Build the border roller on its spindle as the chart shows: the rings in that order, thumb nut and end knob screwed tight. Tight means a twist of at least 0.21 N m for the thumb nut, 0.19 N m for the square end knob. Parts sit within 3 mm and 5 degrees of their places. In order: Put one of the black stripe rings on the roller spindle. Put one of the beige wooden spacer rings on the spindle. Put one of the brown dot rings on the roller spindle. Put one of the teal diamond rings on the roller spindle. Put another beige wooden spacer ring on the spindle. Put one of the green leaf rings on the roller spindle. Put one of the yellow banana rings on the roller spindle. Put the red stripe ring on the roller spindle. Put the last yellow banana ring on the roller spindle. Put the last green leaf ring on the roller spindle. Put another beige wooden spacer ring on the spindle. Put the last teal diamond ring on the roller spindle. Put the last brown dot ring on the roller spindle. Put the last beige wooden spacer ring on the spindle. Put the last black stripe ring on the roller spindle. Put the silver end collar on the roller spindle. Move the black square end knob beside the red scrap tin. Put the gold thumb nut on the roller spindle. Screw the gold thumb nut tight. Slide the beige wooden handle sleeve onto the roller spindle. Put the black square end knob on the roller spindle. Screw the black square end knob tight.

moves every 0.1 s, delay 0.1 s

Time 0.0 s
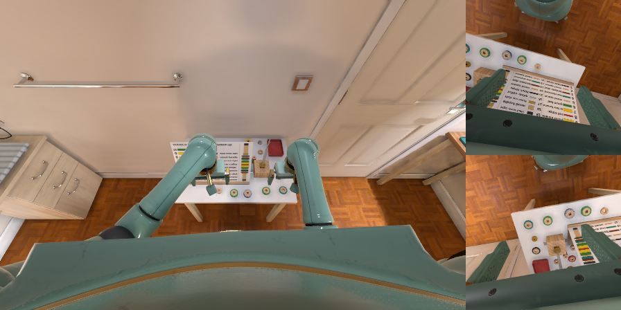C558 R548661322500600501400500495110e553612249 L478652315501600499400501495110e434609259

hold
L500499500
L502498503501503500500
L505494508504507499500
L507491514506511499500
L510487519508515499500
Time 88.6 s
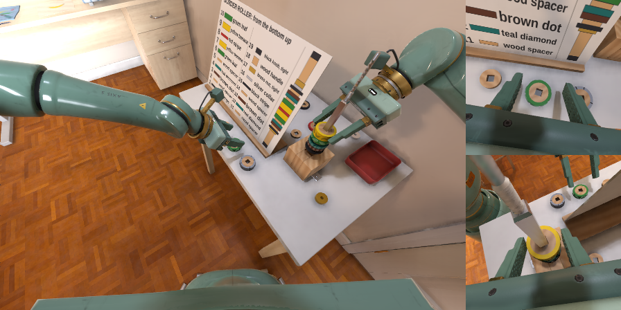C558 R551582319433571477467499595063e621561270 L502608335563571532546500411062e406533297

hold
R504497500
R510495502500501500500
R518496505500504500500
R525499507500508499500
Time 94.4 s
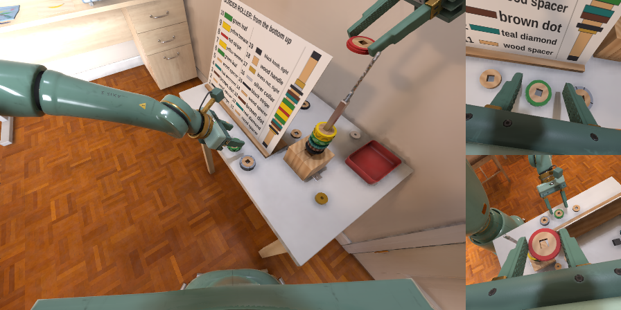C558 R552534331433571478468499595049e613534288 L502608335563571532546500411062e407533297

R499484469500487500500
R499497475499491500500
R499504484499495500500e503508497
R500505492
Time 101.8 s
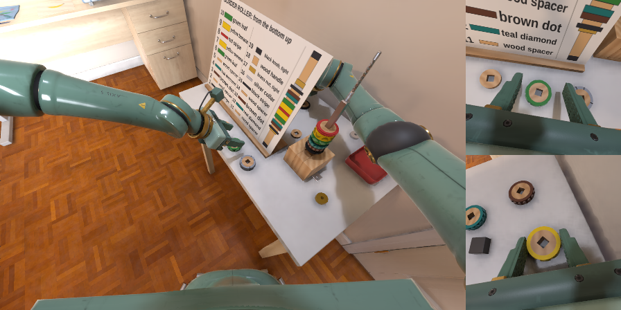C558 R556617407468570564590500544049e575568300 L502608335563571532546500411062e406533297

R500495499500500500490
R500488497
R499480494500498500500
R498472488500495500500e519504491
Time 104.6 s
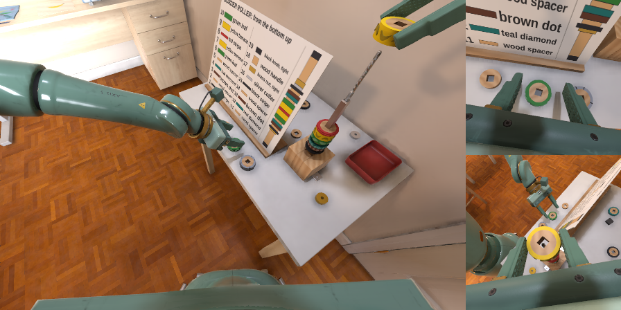C558 R552529320430571509512499599049e622543276 L502608335563571532546500411062e406533297

hold
R497504498
R495509497
R497510498
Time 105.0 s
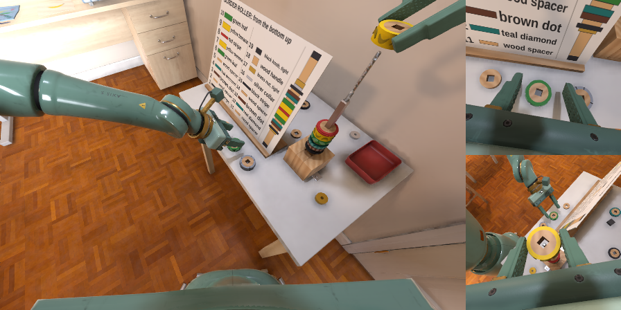C558 R551532320430571509512499599049e622544276 L502608335563571532546500411062e406533297

R499511499
R500523499
R500536500
R500542500
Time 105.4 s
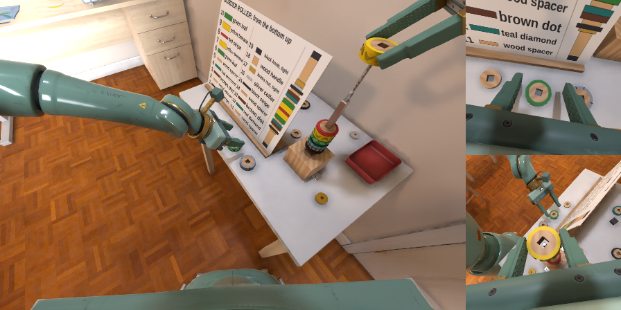C558 R550539320430571509511499599049e624549272 L502608335563571532546500411062e407533297

R500541499
R500531499
R501521499
R500518499
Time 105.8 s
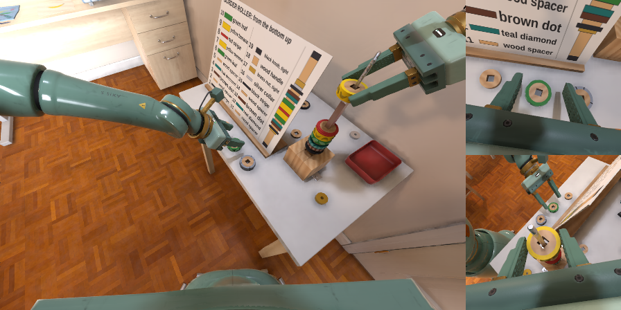C558 R550555320430571509511499599049e627554265 L502608335563571532546500411062e406533297

R500521499
R500530499
R500537500
R500533500e500512490
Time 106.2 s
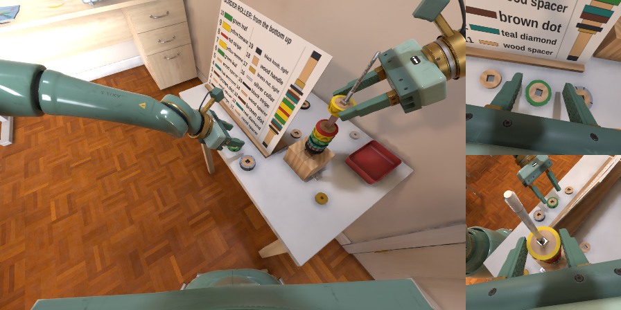C558 R550567320430571509511499599049e628558260 L502608335563571532546500411062e406533297

R500523499e499510493
R500511499
R500503499
hold
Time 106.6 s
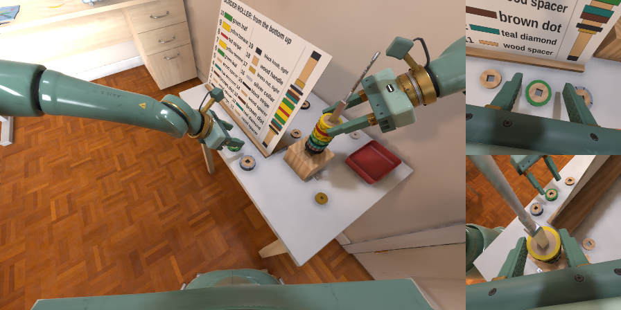C558 R550575320430571509511499599049e627560258 L502608335563571532546500411062e406533297

hold
R500500500500500500514
R501499499
R506496499
R514491499500501500500
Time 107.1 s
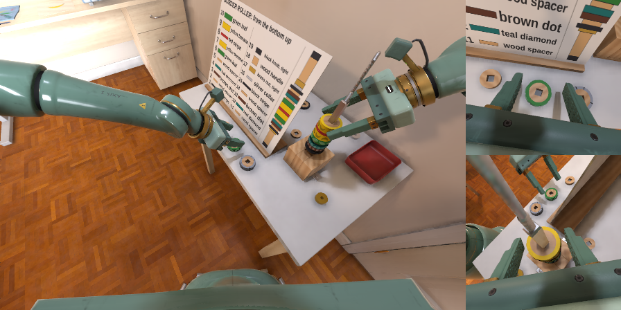C558 R552575320430571509511499599063e628560258 L502608335563571532546500411062e407533297

R522484501500504501500
R526476504500508501500
R525468513500513501500
R521463523500516501500
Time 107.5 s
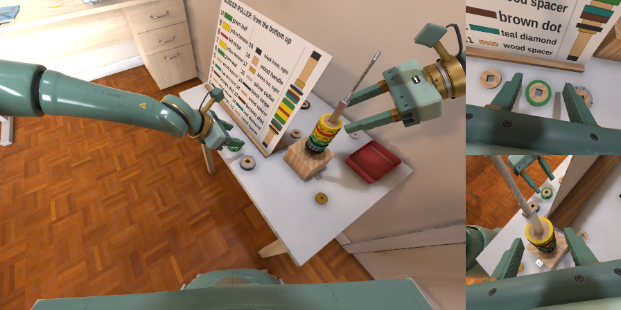C558 R562565323431570517523499597063e632553254 L502608335563571532546500411062e406533297

R513462532500516501500
R505463538500516500500
R497466542500515499500
R491469543500514498500
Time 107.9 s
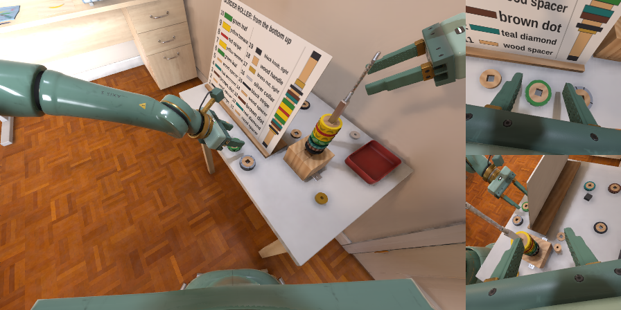C558 R565549338436570532545500589063e627550266 L502608335563571532546500411062e406533297

R487472543500512498500
R485473543500511498500
R484475544499511498500
R483477543499510497500
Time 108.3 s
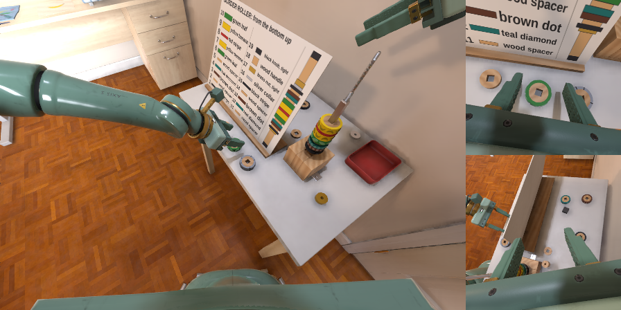C558 R560539355443572540558500582063e616543284 L502608335563571532546500411062e406533297

R483480538500508497500
R484484532500506498500
R488489524500505499500
R492493516
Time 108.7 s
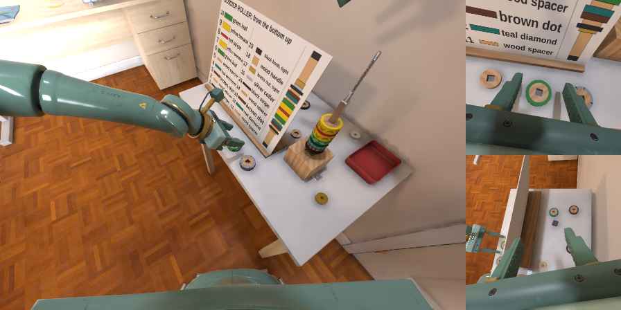C558 R553531370450574544566500575063e604535295 L502608335563571532546500411062e407533297

R496496508501502499500
hold
hold
hold
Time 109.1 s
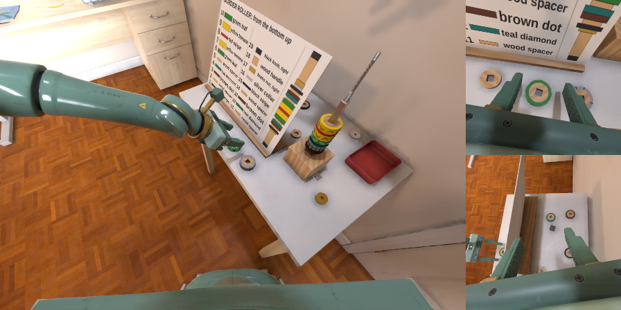C558 R552530373452575546568499573063e603533296 L502608335563571532546500411062e406533297

L500509500
L500519500
L500523499
L500521499
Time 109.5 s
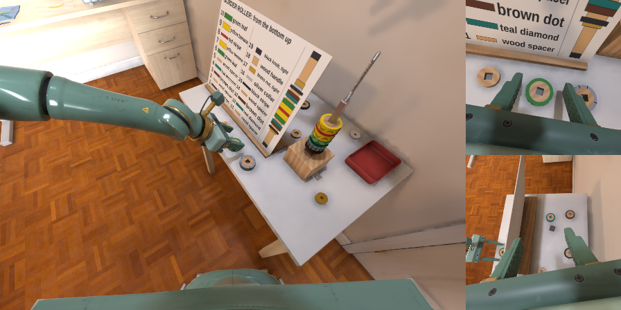C558 R552530373452575546568499573063e603534296 L502613335563571532546499411062e407539297

L500514499
L500508500
hold
hold
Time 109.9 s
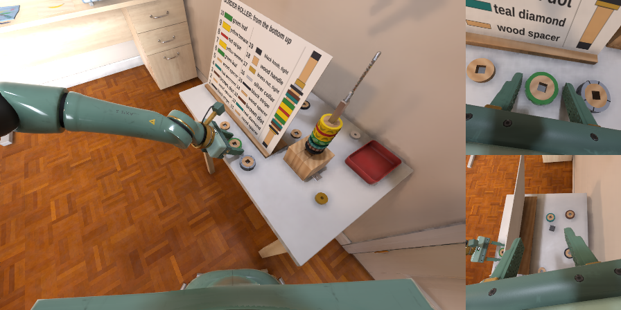C558 R552530373452575546568499573063e603534296 L502619335563571532546499411062e407543297

hold
L500500499500500500460
L500499499500500500460
L500500500500500500460
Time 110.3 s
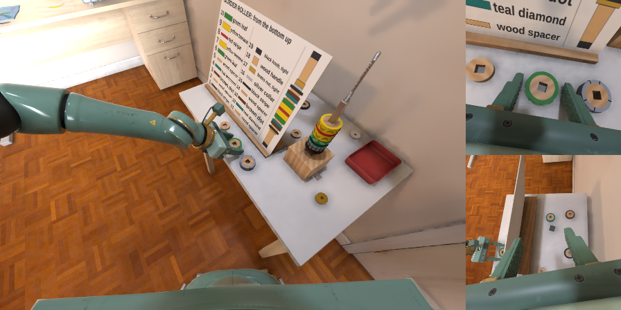C558 R552530373452575546568499573063e603534296 L502619335563571532546499411048e408543297

L500499500500500500490
L500499499500500500490
L500496499500500500490
L500492499
L503484499500499500500e498494500
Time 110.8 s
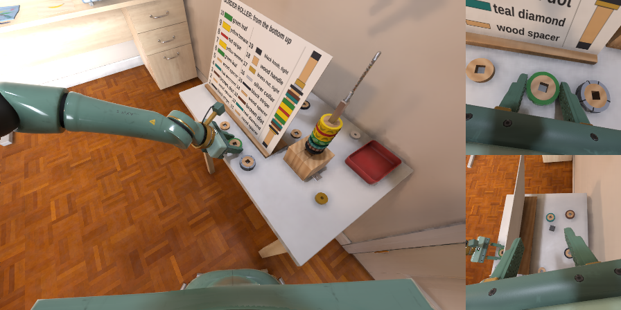C558 R552530373452575546568499573063e603534296 L502617335563571532546499411048e407541297

L507476497500497500500
L514469494500495500500
L521464492500492500500
L527459491500491500500
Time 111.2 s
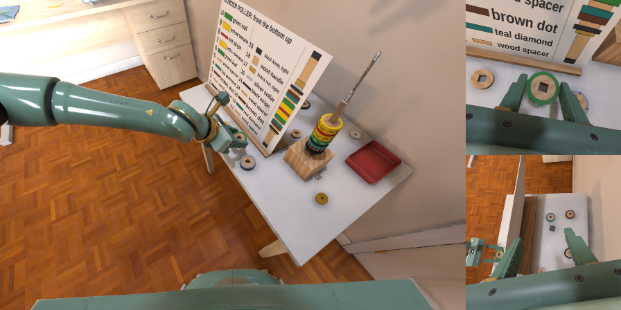C558 R552530373452575546568499573063e603534296 L508605333560571537553499415048e409538298

L528457490500491500500
L527455491500493500500
L525453492500495500500
L522451492500496500500
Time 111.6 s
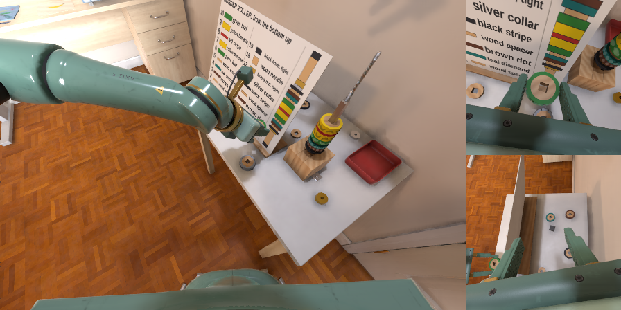C558 R552530373452575546568499573063e603534296 L519586329556571543561499421048e418526301

L520450493
L519449494500499500500
L519449494500499500500
L519450494
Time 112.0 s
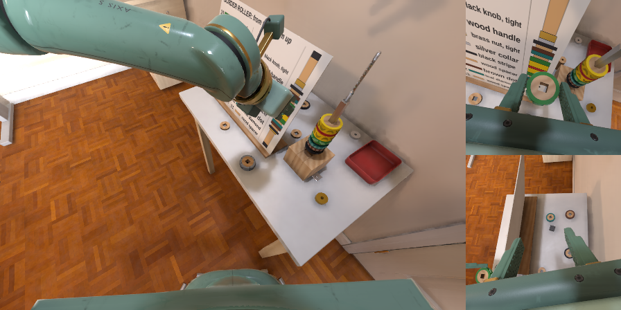C558 R552530373452575546568499573063e603534296 L527564327554571544564499423048e426510299

L519450494
L521450493
L524451492501501500500
L528454492
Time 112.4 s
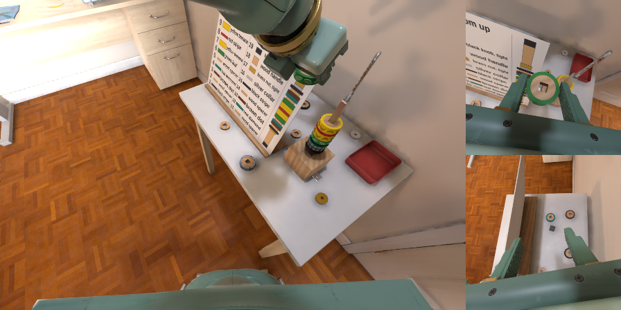C558 R552530373452575546568499573063e603534296 L538541324554571544563500423048e434498295

L531459491
L532469490
L531480490
L524493493
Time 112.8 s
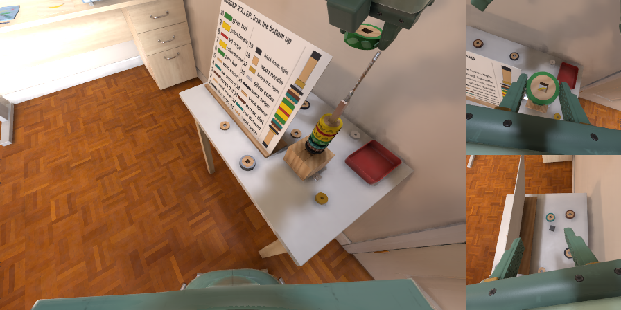C558 R552530373452575546568499573063e603534296 L551530320554572544563500423048e447492291

L515502495
L506504497
hold
hold
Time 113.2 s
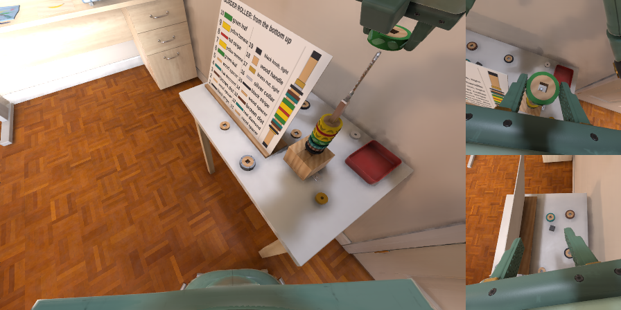C558 R552530373452575546568499573063e603534296 L554531319554571545563500423048e451492290

hold
L502504500
L504509501
L503510500
L501510500
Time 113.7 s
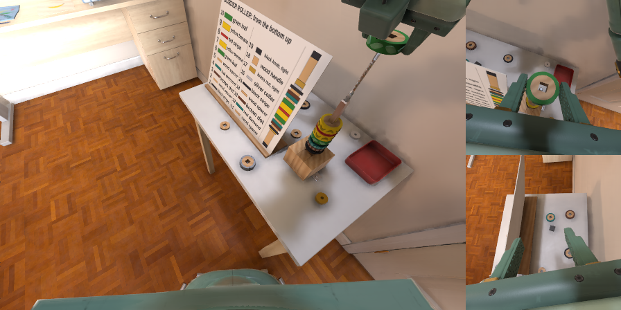C558 R552530373452575546568499573063e603534296 L555533319554571545563500423048e452494291

L499520499e500505503
L499532499e502509505
L500540499e501513507
L500541499
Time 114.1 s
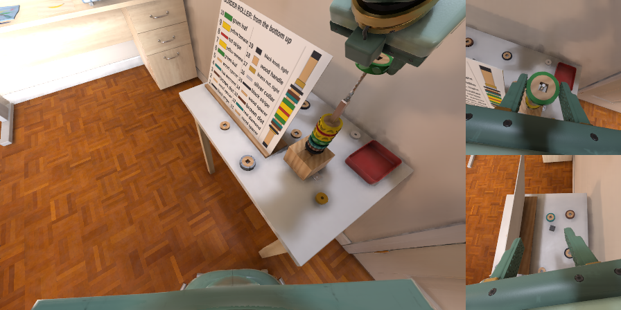C558 R552530373452575546568499573063e603533296 L555546319554571545563500423048e453497293

L500533499
L499523499
L499517499
L500516499
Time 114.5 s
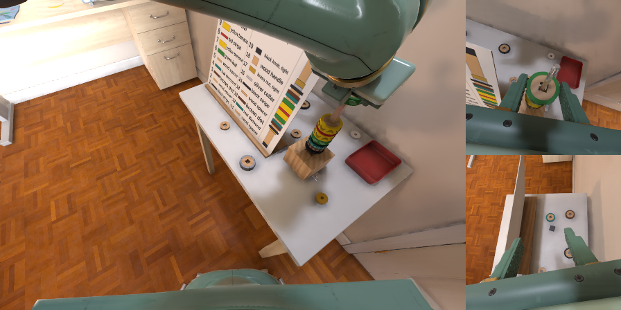C558 R552530373452575546568499573063e603533296 L555557319555571545563500423048e454503296

L500522499
L500529499
L500527499
L500520499
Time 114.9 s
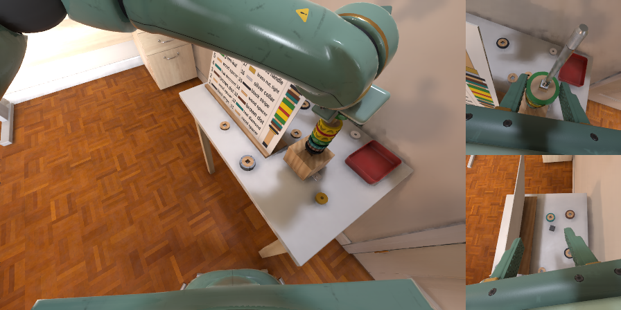C558 R552530373452575546568499573063e603533296 L555569319555571545563500423048e455509298

L499510499
L499503499
hold
hold
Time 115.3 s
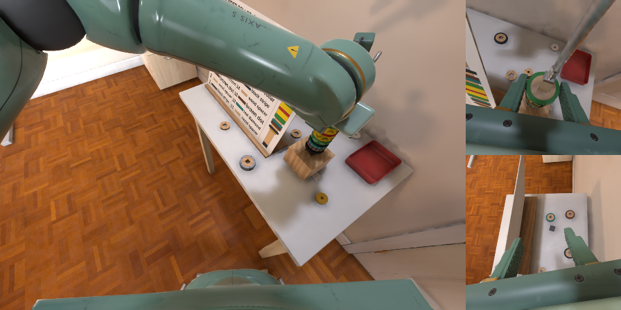C558 R552530373452575546568499573063e603533296 L555572319555571545563500423048e455511298

L500499499500500500514
hold
L494497496
L487495492
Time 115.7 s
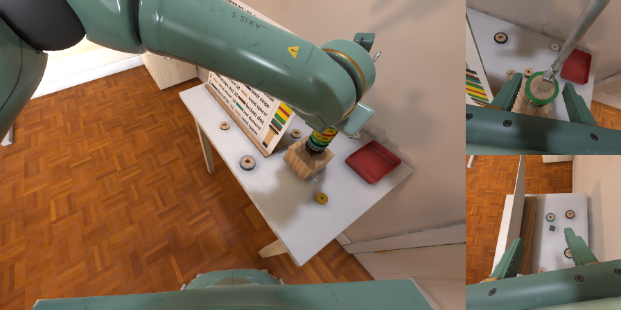C558 R552530373452575546568499573063e602534296 L554572318555571544563500423062e454510298

L476495491
L467498493
L460507502
L457516511500499500487
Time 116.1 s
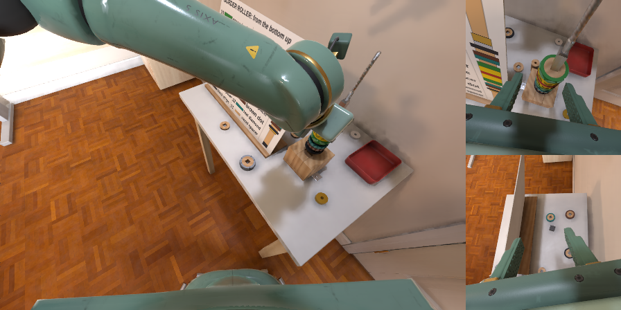C558 R552530373452575546568499573063e603534296 L539572317555571545563500423062e442508300

L459523518
L462526521
L464527524
L466528526
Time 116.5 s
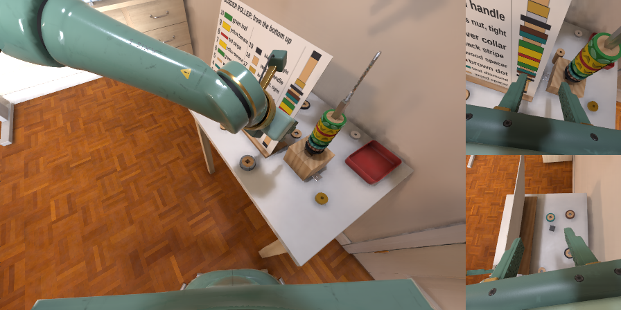C558 R552530373452575546568499573063e603534296 L524582326555570545564500423049e426517301

L467528528
L468527529500499500500
L468526530
L468524531500498500500
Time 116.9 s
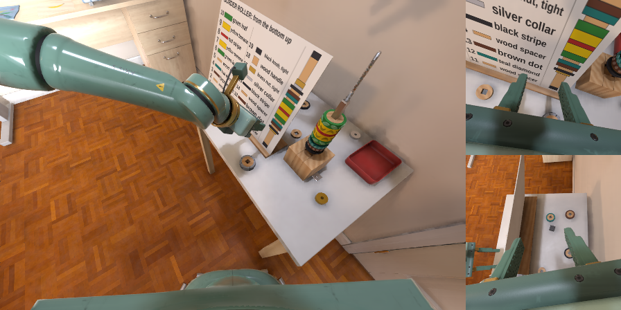C558 R552530373452575546568499573063e603534296 L511594339555570545564499423049e415525300

L468524532
L469523532500498501500
L472521528500497501500
L478519522
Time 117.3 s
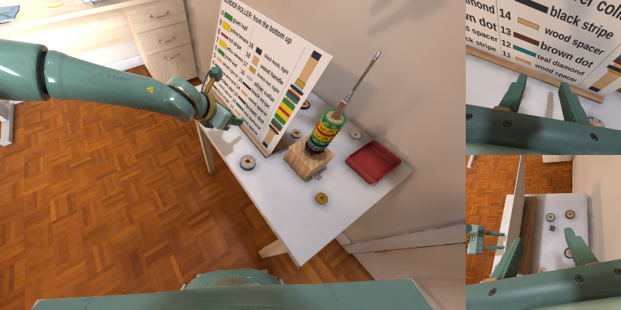C558 R552530373452575546568499573063e603533296 L496606353552571547567500426049e411529299

L485516515500499500500
L492512509500499500500
L497506503
hold
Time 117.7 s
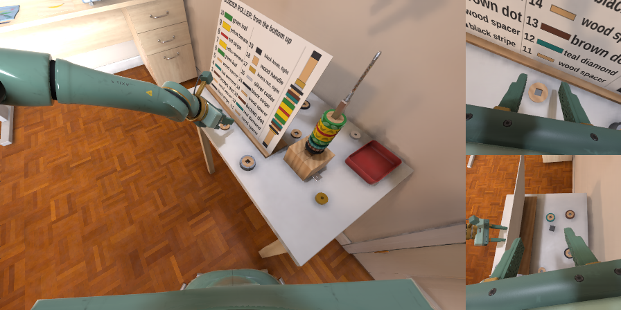C558 R552530373452575546568499573063e603533296 L493610357552571547568500426049e411532299

hold
hold
L500514500
L500527500
L500523500
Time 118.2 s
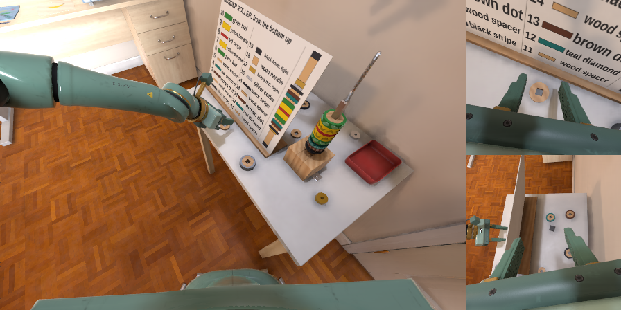C558 R552530373452575546568499573063e603534296 L493615357552571547568499426049e412537299

L500510499
L500502499
hold
hold
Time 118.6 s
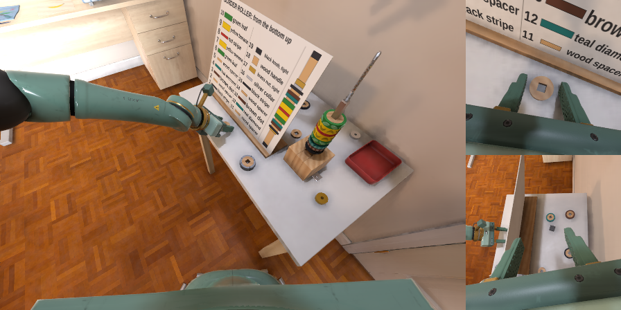C558 R552530373452575546568499573063e603533296 L493619357552571547568499427049e412540299

L500500499500500500460
L500500499500500500460
L500500499500500500462
hold
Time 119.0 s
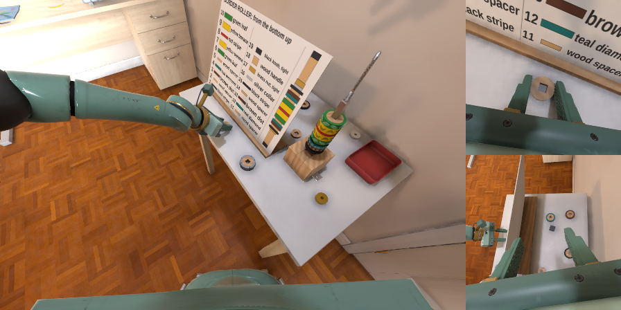C558 R552530373452575546568499573063e603534296 L493619357552571548568500427034e412540299

L500499500
L500496500
L501492499
L503484497
L506477494
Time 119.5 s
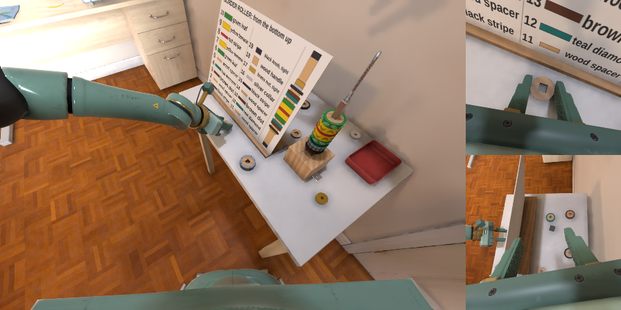C558 R552530373452575546568499573063e603534296 L494614356552571548568500427034e412537299

L512470490
L518465486
L524461482
L527460480
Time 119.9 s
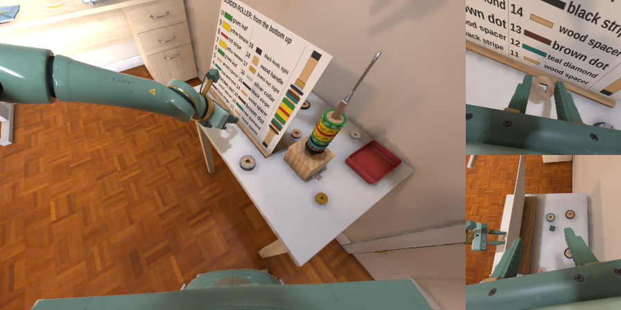C558 R552530373452575546568499573063e603534296 L501601351552571548568500427034e413527299

L527460479
L528460479e515475500
L528460479
L528459480
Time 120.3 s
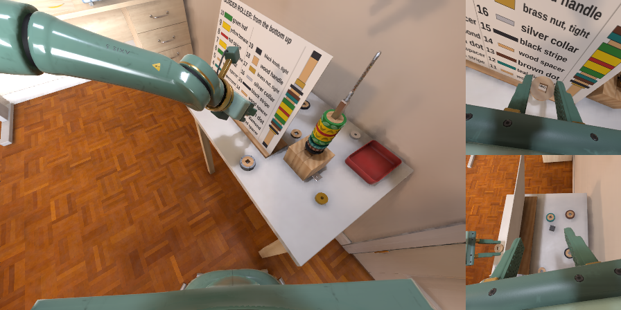C558 R552530373452575546568499573063e603533296 L514582341552571548568500427034e419516299

L527457481
L525457482
L524456483
L524456484
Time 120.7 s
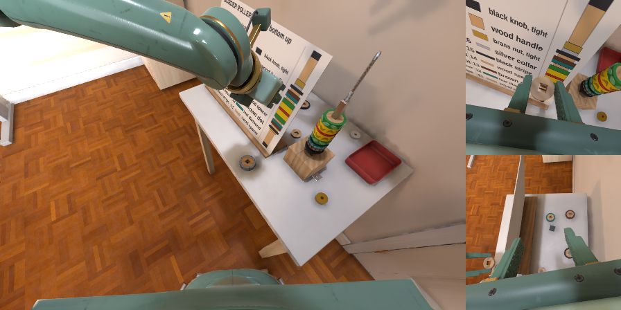C558 R552530373452575546568499573063e603533296 L524566334551571548568500427034e428501296

L524455484500501500500
L524455485
L525455486
L526456486500501499500
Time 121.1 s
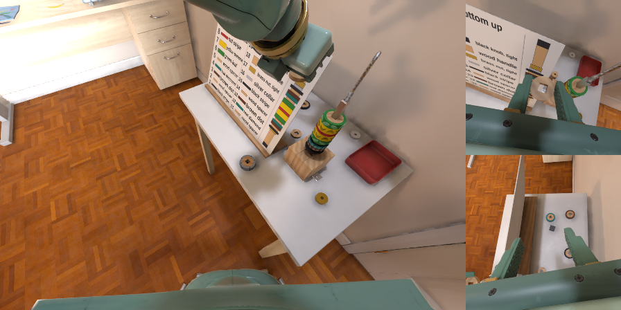C558 R552530373452575546568499573063e603533296 L536544327552572547567500426034e436490290

L529458485500502499500
L531462485500503500500e525486488
L532471485501503500500
L530482487501504500500
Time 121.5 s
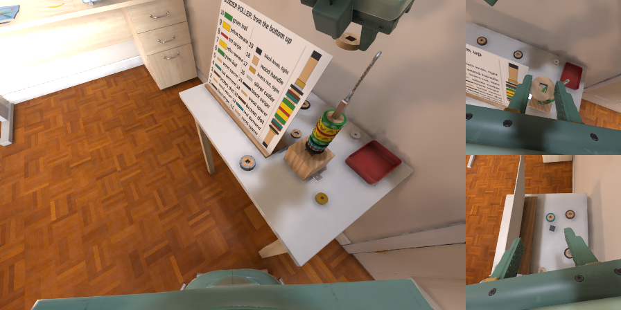C558 R552530373452575546568499573063e602533296 L549530321553572545564500423034e446484286

L522494491
L513503495500502499500
L506504497
hold
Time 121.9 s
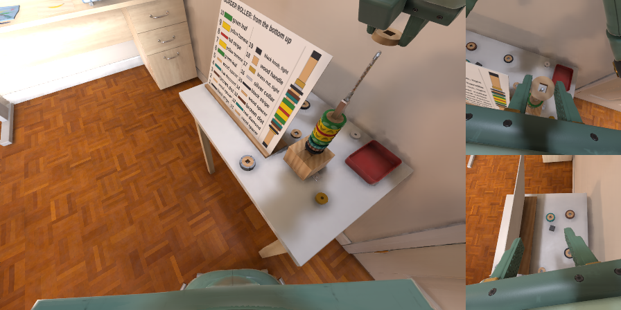C558 R552530373452575546568499573063e603533296 L554531319555571543562500422034e452486286

L500500499
hold
L500500499
L502504500
L503509500
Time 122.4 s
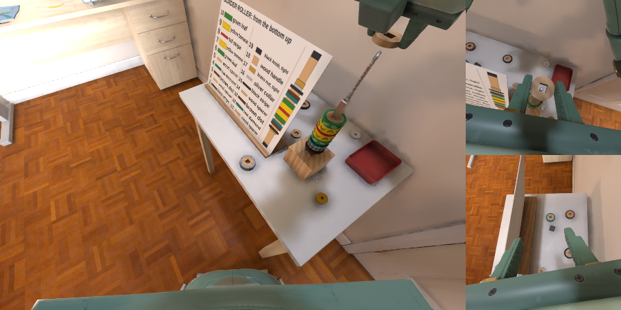C558 R552530373452575546568499573063e603533296 L554532319555571543562500422034e452486286

L502511500
L500513499
L499524499e503503502
L500537499
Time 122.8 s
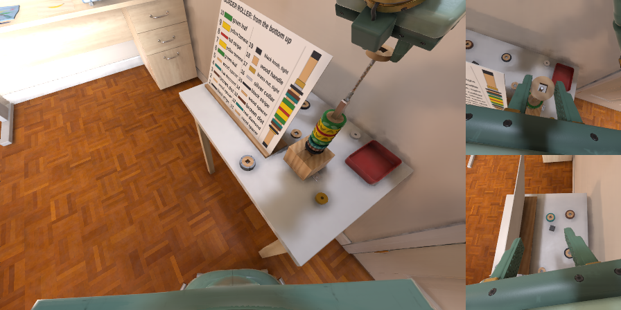C558 R552530373452575546568499573063e603534296 L555539319555571543562500422034e453488287

L500543500
L500542499
L499532499
L499522499
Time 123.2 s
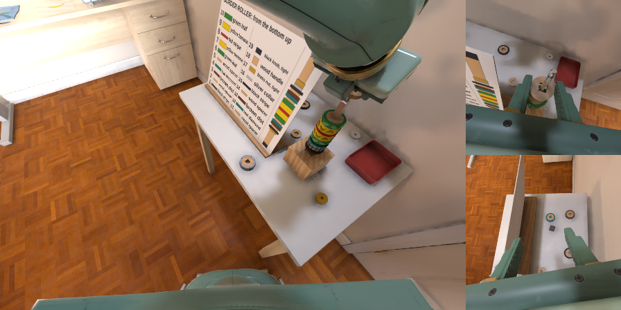C558 R552530373452575546568499573063e603534296 L555557319555571543562500422034e455494290

L499520499
L500523499
L500523499e506510504
L500520499e504508503
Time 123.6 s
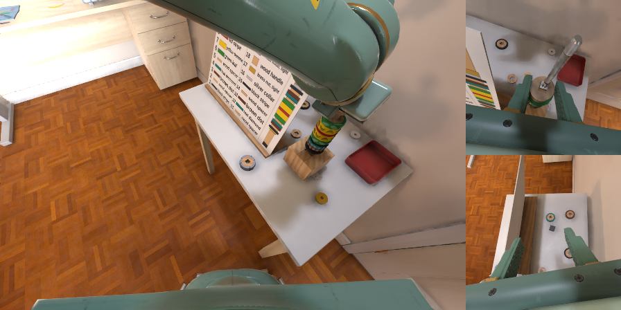C558 R552530373452575546568499573063e603534296 L555567319555571543562500422034e457498292

L500511499
hold
hold
L500500499
L500500499500500500514
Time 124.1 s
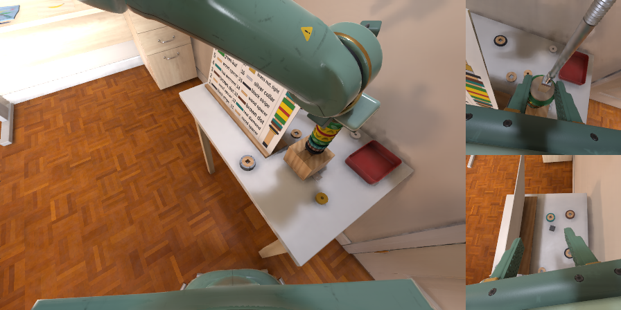C558 R552530373452575546568499573063e603533296 L555569319555571543562500422034e458499293

hold
L499500499
L494497496
L487493493499501501500
